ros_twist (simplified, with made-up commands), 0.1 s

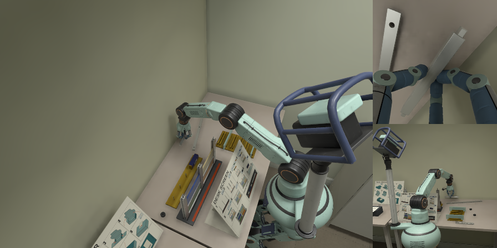R 605 -255 63, 10 -1 -99, 99 -10 10, 10, tips 0 -19 146, 6 7 143, -8 7 143. Base. Camera 213 721 1266, 24 -65 -72, -96 -27 -8

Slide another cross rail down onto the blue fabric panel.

twist: {linear: {x: -0.076, y: 0.185, z: 0.127}, angular: {x: 0.00, y: 0.00, z: 0.00}}
gripper: {position: 0.000}
thumb: {thumb_x: 0.000, thumb_y: 0.000, thumb_z: 0.000}
index: {index_x: 0.000, index_y: 0.000, index_z: 0.000}
middle: {middle_x: 0.000, middle_y: 0.000, middle_z: 0.000}
cmd_vel: {linear: {x: 0.000, y: 0.000}, angular: {z: 0.00}}
